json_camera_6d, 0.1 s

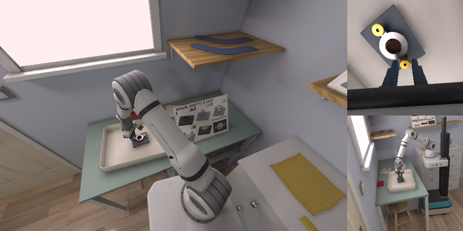R -287 157 874, 0 67 74, -13 73 -66, 25. Base. Head -14 48. Camera 828, 0 -67 -74
{"arm": {"position": [-0.287, 0.157, 0.874], "rotation": [0.991, 0.103, -0.087, -0.135, 0.735, -0.665], "gripper": 0.025}, "base": [0.000, 0.000, 0.000], "head": [-0.242, 0.837]}

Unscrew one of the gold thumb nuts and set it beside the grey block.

{"arm": {"position": [-0.287, 0.157, 0.874], "rotation": [0.987, 0.123, -0.106, -0.162, 0.731, -0.663], "gripper": 0.025}, "base": [0.000, 0.000, 0.000], "head": [-0.241, 0.836]}
